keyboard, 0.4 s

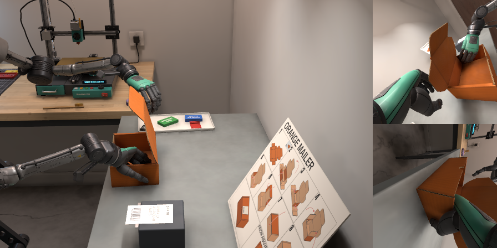R -132 688 1109, 74 68 -4, -8 16 98, 3, tips 14 40 123, 21 59 124, 4 58 124, -12 57 120, -27 59 109. L -144 579 1391, 29 92 -28, -59 40 70, 25, tips 15 -27 124, 21 -67 125, 4 -67 125, -12 -67 121, -28 -69 109. Base. Camera 1571, 0 41 91, 100 1 0

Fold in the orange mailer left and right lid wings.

R> x3 L> a30 f12 s6 i3 q7 j3
